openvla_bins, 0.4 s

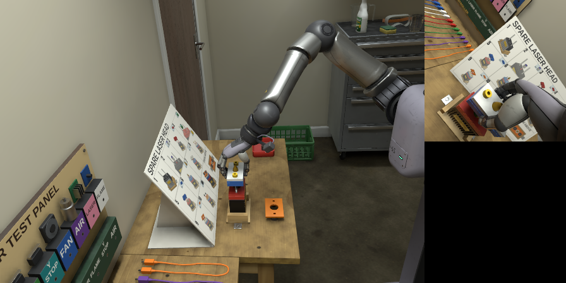R 67 94 1009, 10 87 49, -99 7 9, 41, tips 12 11 105, 18 65 106, 3 65 105, -11 64 102. Base. Camera 734, -10 -86 -49

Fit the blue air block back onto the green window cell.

130 140 135 128 128 128 82 128 128 128 128 128 128 128 128 128 128 128 128 128 128 128
